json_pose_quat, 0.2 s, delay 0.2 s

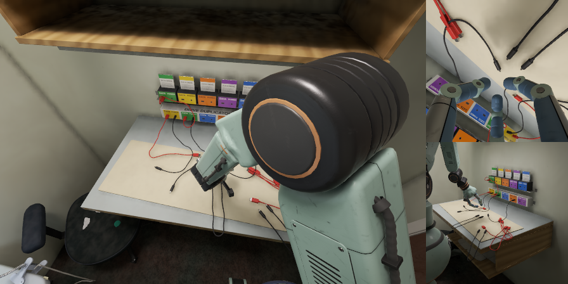R 425 246 929, 56 -9 -82, -12 98 -18, 23, tips 0 -20 147, 17 10 147, -16 10 147. Base. Head 8 50. Camera 46 221 1555, 64 9 -77, 14 -99 0
{"arm": {"position": [0.425, 0.246, 0.929], "rotation": [0.289, -0.086, 0.951, -0.071], "gripper": 0.023, "thumb": [0.000, -0.020, 0.147], "index": [0.017, 0.010, 0.147], "middle": [-0.016, 0.010, 0.147]}, "base": [0.000, 0.000, 0.000], "head": [0.141, 0.871]}

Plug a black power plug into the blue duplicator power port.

{"arm": {"position": [0.416, 0.251, 0.922], "rotation": [0.306, -0.225, 0.917, -0.124]}}
